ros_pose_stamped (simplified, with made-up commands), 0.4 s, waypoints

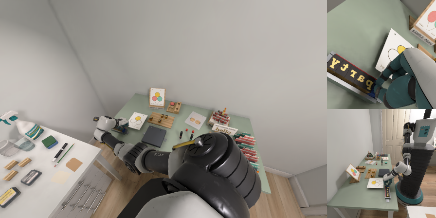R 593 -255 846, 0 1 -100, 34 -94 -1, 0, tips 15 40 122, 17 53 123, 6 45 65, -10 42 58, -22 41 52. Base. Head -51 44. Camera 48 -67 1530, 45 -56 -70, -78 -63 0
pose: {position: {x: 0.5933, y: -0.2551, z: 0.8456}, orientation: {x: -0.985, y: -0.174, z: 0.001, w: 0.003}}
gripper: {position: 0.0000}
thumb: {thumb_x: 0.0149, thumb_y: 0.0403, thumb_z: 0.1222}
index: {index_x: 0.0167, index_y: 0.0531, index_z: 0.1232}
middle: {middle_x: 0.0063, middle_y: 0.0449, middle_z: 0.0645}
ring: {ring_x: -0.0099, ring_y: 0.0422, ring_z: 0.0577}
little: {little_x: -0.0220, little_y: 0.0412, little_z: 0.0522}
base: {forward: 0.0000, left: 0.0000, turn_left: 0.000}
head: {pan: -0.889, tilt: 0.767}

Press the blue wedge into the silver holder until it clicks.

pose: {position: {x: 0.5914, y: -0.2538, z: 0.8462}, orientation: {x: -0.985, y: -0.174, z: 0.001, w: 0.001}}
gripper: {position: 0.0201}
thumb: {thumb_x: 0.0148, thumb_y: 0.0223, thumb_z: 0.1242}
index: {index_x: 0.0147, index_y: 0.0711, index_z: 0.1252}
middle: {middle_x: 0.0064, middle_y: 0.0439, middle_z: 0.0722}
ring: {ring_x: -0.0099, ring_y: 0.0402, ring_z: 0.0648}
little: {little_x: -0.0208, little_y: 0.0395, little_z: 0.0582}
base: {forward: -0.0003, left: 0.0001, turn_left: 0.000}
head: {pan: -0.888, tilt: 0.767}
